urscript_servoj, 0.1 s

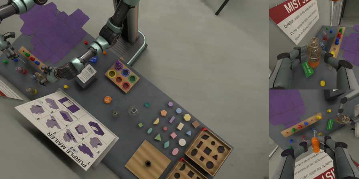R joints 59 -7 60 8 -109 -58, 685 -125 300, 14 21 -97, 37 90 25, 13, tips 0 -14 145, 12 16 146, -12 16 146. L joints 31 -6 77 39 -69 18, 696 43 223, 53 -66 -54, -85 -43 -30, 31, tips 0 24 144, 12 -24 146, -12 -24 146. Torso joints 843. Base. Camera 565 620 1303, -13 -10 -99, -62 78 0
servoj([1.0263, -0.1234, 1.0448, 0.1452, -1.9060, -1.0183]) # right
rq_move(229) # right
set_thumb([0.000, -0.014, 0.145]) # right
set_index([0.012, 0.016, 0.146]) # right
set_middle([-0.012, 0.016, 0.146]) # right
servoj([0.5371, -0.0974, 1.3417, 0.6737, -1.2101, 0.3097]) # left
rq_move(193) # left
set_thumb([0.000, 0.024, 0.144]) # left
set_index([0.012, -0.024, 0.146]) # left
set_middle([-0.012, -0.024, 0.146]) # left
set_torso([0.843])
set_base([0.000, 0.000, 0.0000])

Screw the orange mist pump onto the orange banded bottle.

servoj([1.0552, -0.1481, 1.0252, 0.1901, -1.9030, -1.1454]) # right
rq_move(255) # right
set_thumb([0.000, 0.006, 0.136]) # right
set_index([0.012, 0.001, 0.140]) # right
set_middle([-0.012, -0.003, 0.139]) # right
rq_move(223) # left
set_thumb([0.000, -0.006, 0.131]) # left
set_index([0.012, 0.001, 0.137]) # left
set_middle([-0.012, 0.001, 0.136]) # left
set_base([0.000, 0.000, -0.0001])
